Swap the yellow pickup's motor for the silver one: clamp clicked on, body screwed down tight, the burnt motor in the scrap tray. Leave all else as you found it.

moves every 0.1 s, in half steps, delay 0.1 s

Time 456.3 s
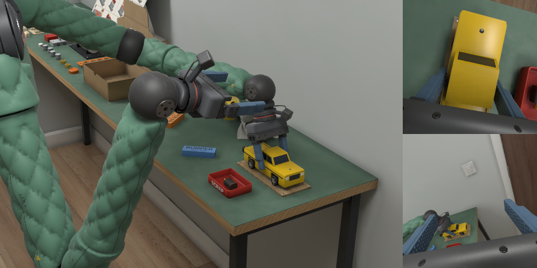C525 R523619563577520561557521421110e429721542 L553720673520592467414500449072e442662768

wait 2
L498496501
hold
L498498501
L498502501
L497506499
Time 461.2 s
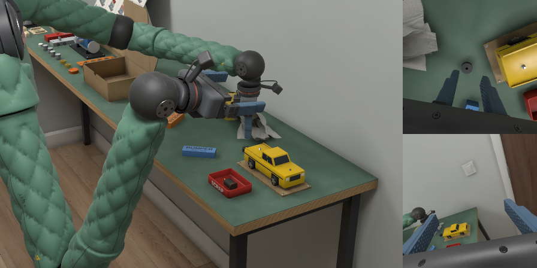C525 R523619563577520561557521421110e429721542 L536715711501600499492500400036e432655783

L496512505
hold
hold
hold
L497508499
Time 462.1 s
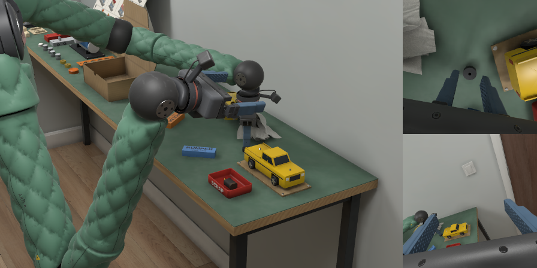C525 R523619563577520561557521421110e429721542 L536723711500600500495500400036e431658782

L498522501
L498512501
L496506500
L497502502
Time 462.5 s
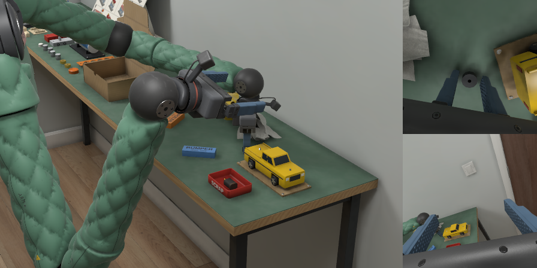C525 R523619563577520561557521421110e429721542 L536728711500600500495500400036e431660781

L498500501
hold
L498498501500500500483
L497498502
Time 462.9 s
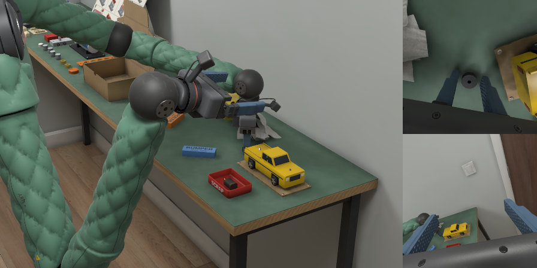C525 R523619563577520561557521421110e429721542 L536728711500600500495500400036e431660781

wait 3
L498498501500500500496
hold
hold
L498490501
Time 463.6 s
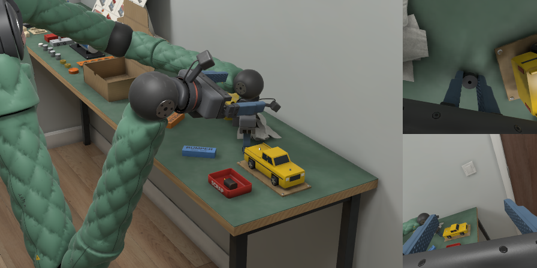C525 R523619563577520561557521421110e429721542 L536728711500600500495500400023e431660781

L498478501
L499454498
L499434494500496500500
L504424484500488500500
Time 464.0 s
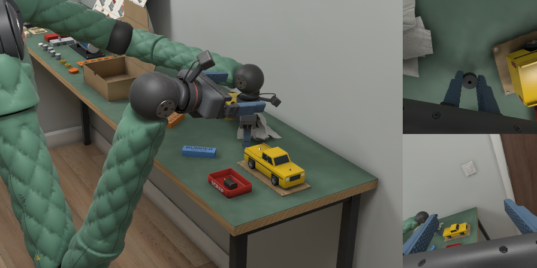C525 R523619563577520561557521421110e429721542 L536722711500600500495500400023e431659782

L506430471500482500500
L513444455500474500500
L518462448500466500500
L520480442500464500500
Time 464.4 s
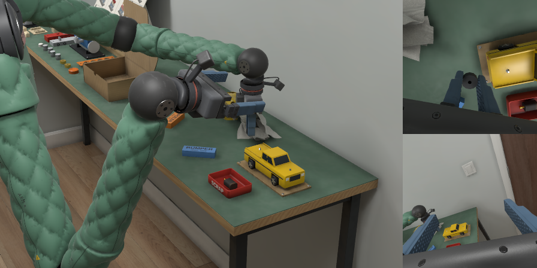C525 R523619563577520561557521421110e429721542 L539709704500600500511500401023e436655780

L516494444500466500500
L515504450500468500500
L513510458502472499500
L507510473501482497500
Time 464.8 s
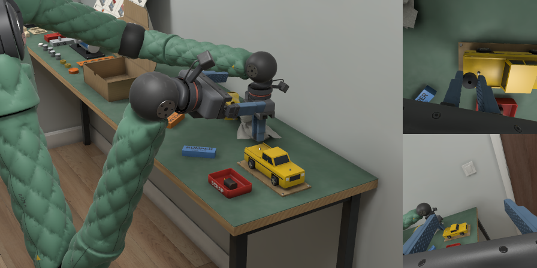C525 R523619563577520561557521421110e429721542 L543709692499600500536501407023e443658770

L503510485499490498500
hold
L497500499500498500500
hold
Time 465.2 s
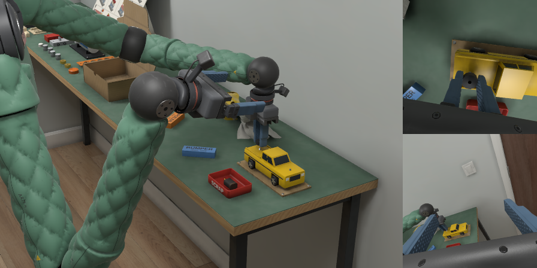C525 R523619563577520561557521421110e429721542 L544711689500600500542500409023e444660767

hold
L498498501
L498502501
L499506503498500501500
L499508503
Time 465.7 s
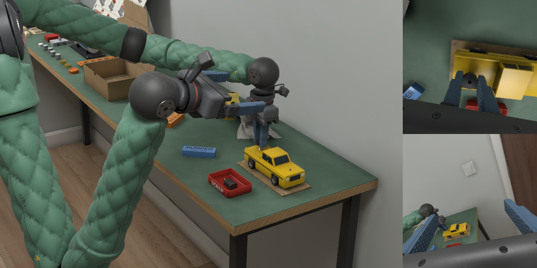C525 R523619563577520561557521421110e429721542 L544711689500600501543501410023e444661767

L498508501
L497508499
L497508499
L497496502
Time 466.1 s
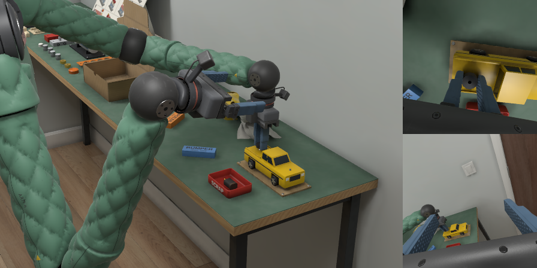C525 R523619563577520561557521421110e429721542 L544713689499600500543500410023e444661766

hold
L497496499
hold
hold
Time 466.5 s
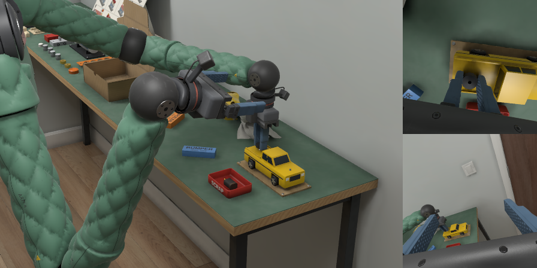C525 R523619563577520561557521421110e429721542 L544714689499600500543500410023e444661766

hold
hold
L498500501
L499502503
L498504501
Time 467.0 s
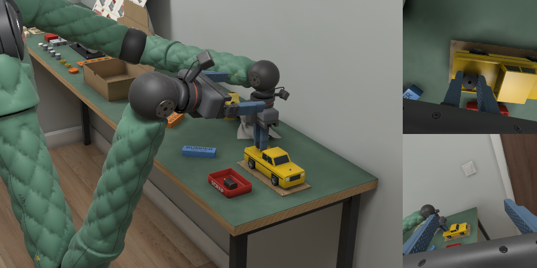C525 R523619563577520561557521421110e429721542 L544713689500600500543500410023e444661766

L498502501
L498502501
hold
hold
L497502499500546500500
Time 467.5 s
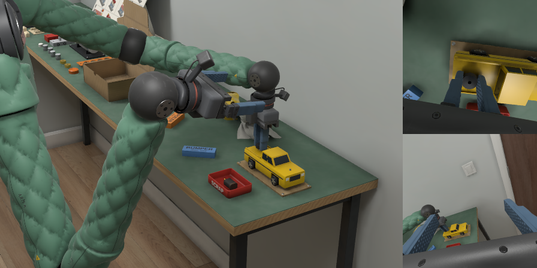C525 R523619563577520561557521421110e429721542 L544714689499600500543500410023e444662766

L497502499500590500500
L498502501500608500500
L498502501500610500500
L497502502500610500500
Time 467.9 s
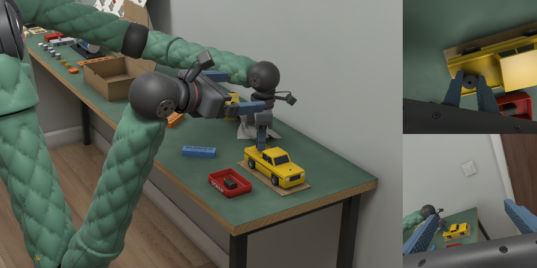C525 R523619563577520561557521421110e429721542 L544714689499600500492500400023e446656768

L497502502499612498500
L497502502498612501500
L498502504500610500500
L499502503500608500500
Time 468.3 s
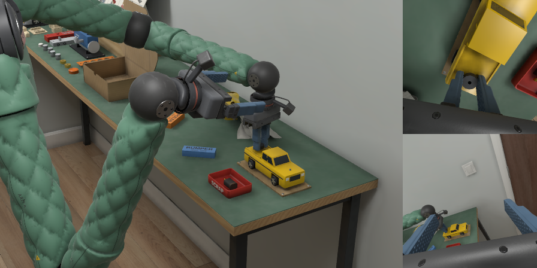C525 R523619563577520561557521421110e429721542 L544714689499600500422500438023e449648771

L499502503500610500500
L499502503500610500500
L500502504500612500500
L500502504499610498500
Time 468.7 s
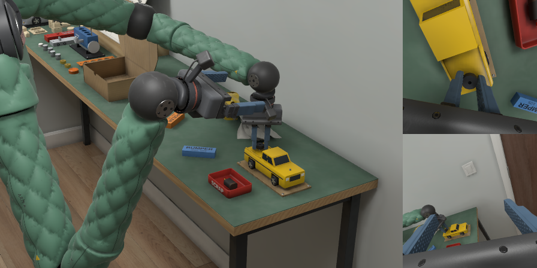C525 R523619563577520561557521421110e429721542 L544714689499600500401499513023e451642772

L502504503499610498500e510484497
L502504503499608498500
L502504503499608498500
L502504503499608498500
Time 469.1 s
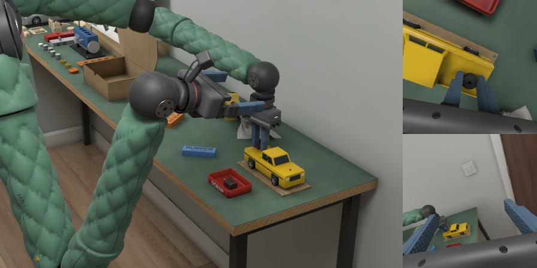C525 R523619563577520561557521421110e429722542 L544714689499600500441499581023e453637773

L504504502499610498500
L503504501499610498500
L503502501501602497500
L503502501501564497500
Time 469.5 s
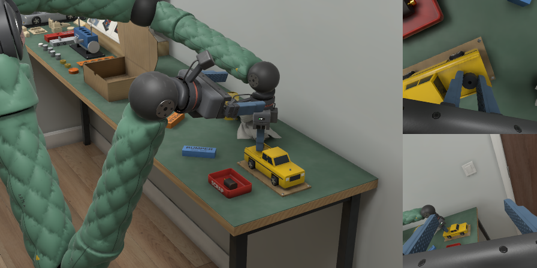C525 R523619563577520561557521421110e429721542 L544714689499600500519500598023e454631773

hold
L503502501499504498500
hold
L498498501500500500500
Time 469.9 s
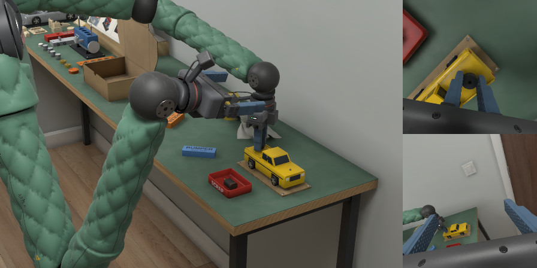C525 R523619563577520561557521421110e429722542 L544714689499600500545500589023e455630773

hold
hold
hold
L497496502
